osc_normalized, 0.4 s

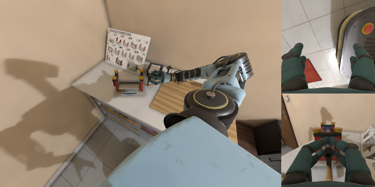R 411 -448 914, 69 73 1, 73 -69 -1, 0, tips 19 -2 130, 19 7 131, -19 17 130, -19 -16 130. L 93 290 374, 0 0 -100, 0 -100 0, 112, tips 19 66 131, 19 -66 131, -19 -66 131, -19 66 131. Base. Head -44 52. Camera 105 -54 1355, 44 -43 -78, -70 -72 0

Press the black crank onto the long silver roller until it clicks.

[0.012, 0.011, 0.004, -0.017, 0.059, 0.000, 1.00, 0.000, 0.000, 0.000, 0.000, 0.000, 0.000, 0.000, 0.000, 0.000, 0.000, 0.000, 0.000, 0.000, 0.000, 0.000, 0.000, 0.000, 0.000, -1.00, 0.000, 0.000, 0.000, 0.000, 0.000, 0.000, 0.000, 0.000, 0.000, 0.000, 0.000, 0.000, 0.000, 0.000, 0.000, 0.000, 0.000]
